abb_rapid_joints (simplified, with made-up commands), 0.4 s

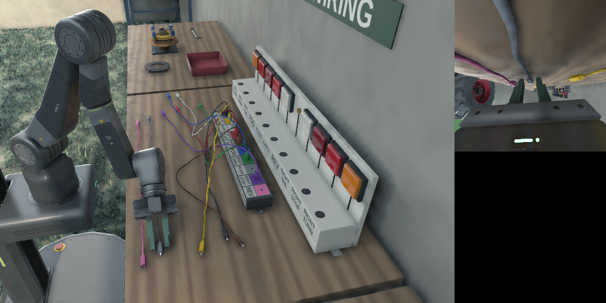R joints 32 43 122 -111 49 -17, 378 -354 797, -1 -82 -57, 100 -1 0, 24. Torso joints 343. Base. Camera 407 -982 1520, 19 79 -58, 97 -23 0
MoveAbsJ [31.8,43.2,122.1,-111.0,48.5,-16.6], v10, fine, tool0;
g_MoveTo 24.5;
Set_torso [342.8];
Set_base [0.0,0.0,0.0];

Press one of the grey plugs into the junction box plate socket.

MoveAbsJ [31.7,43.2,122.0,-110.8,48.6,-16.8], v10, fine, tool0;
g_MoveTo 0.5;
